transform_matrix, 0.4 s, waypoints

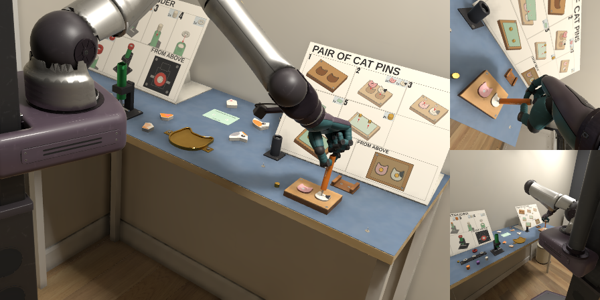R 566 -260 101, 14 -48 -87, 96 29 0, 2, tips 18 34 106, 19 58 108, 6 45 63, -10 43 56, -22 42 51. Base. Camera -332 -904 675, 59 66 -47, 78 -61 11
matrix: -0.248 0.958 0.145 0.566 0.830 0.287 -0.478 -0.260 -0.499 0.002 -0.866 0.101; gripper: 0.002; thumb: 0.018 0.034 0.106; index: 0.019 0.058 0.108; middle: 0.006 0.045 0.063; ring: -0.010 0.043 0.056; little: -0.022 0.042 0.051
base: 0.000 0.000 0.000

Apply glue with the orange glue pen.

matrix: -0.286 0.942 0.173 0.574 0.816 0.334 -0.471 -0.228 -0.502 0.007 -0.865 0.134; gripper: 0.000; thumb: 0.021 0.042 0.103; index: 0.020 0.049 0.103
